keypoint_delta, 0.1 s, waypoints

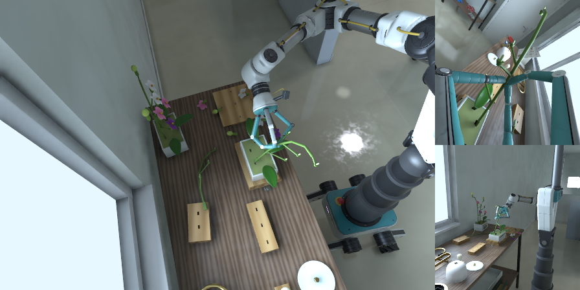R 107 831 397, 19 32 -93, -90 -33 -30, 3, tips 0 -10 167, 4 5 167, -6 5 165. Base. Camera 1079, -9 88 47, 99 10 0

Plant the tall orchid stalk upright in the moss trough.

R500502500495499499503502501t500507496i495495497m504496498 B500500500
